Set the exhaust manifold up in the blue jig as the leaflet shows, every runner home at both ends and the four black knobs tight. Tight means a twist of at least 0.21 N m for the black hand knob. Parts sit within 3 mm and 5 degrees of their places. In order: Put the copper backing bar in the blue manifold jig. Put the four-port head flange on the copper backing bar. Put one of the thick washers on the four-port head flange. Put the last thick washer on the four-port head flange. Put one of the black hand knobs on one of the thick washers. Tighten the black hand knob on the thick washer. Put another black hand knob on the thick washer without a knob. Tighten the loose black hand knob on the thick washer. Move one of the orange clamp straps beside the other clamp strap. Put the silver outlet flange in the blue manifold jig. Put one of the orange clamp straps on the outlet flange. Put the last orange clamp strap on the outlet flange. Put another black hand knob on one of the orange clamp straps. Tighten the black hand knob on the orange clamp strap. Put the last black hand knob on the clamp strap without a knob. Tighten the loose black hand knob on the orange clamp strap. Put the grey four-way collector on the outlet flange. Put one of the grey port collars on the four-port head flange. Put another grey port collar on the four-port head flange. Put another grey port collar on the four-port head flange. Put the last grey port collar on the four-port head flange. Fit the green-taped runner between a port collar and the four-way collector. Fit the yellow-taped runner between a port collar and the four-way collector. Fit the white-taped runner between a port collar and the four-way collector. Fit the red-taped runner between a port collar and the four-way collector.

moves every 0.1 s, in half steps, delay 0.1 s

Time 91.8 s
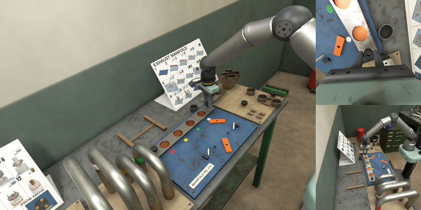C535 R544655458499600500470500595030e592547399

R505502503499562497500
R505502503499522497500
hold
hold
R506502502500498500514
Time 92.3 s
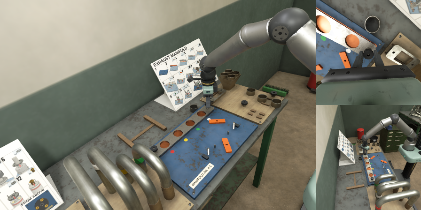C535 R544655458499600500518500598030e590547397

R506502502500498500511
hold
R498500499
R498500499499492497500
R500500500501454498500
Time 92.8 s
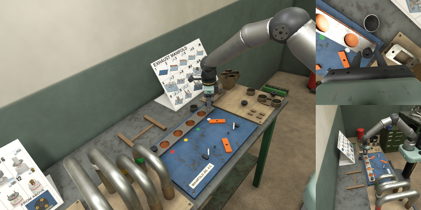C535 R544655458499600500518500598041e590547397

R498500499500414500500
R500498500500396500500
R499500502500394500500
R499500502500394500500
R500500500500394500500e532504528
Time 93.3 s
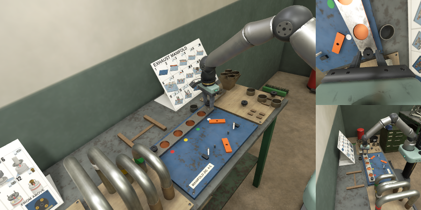C535 R544655458500600500446500584041e594547401

R500500500500394500500
R502500501500394500500
R500500500500392500500
R498500499498392499500
R500500500498394499500
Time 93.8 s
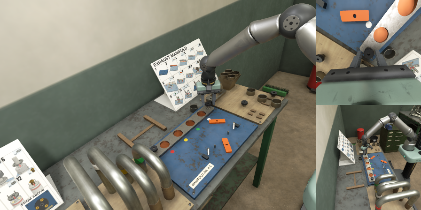C535 R544655458500600500400500497041e602548408

R500500500500394500500
R500502500500394500500
R498502499500394500500e528514527
R500500500500394500500
R500500500500394500500
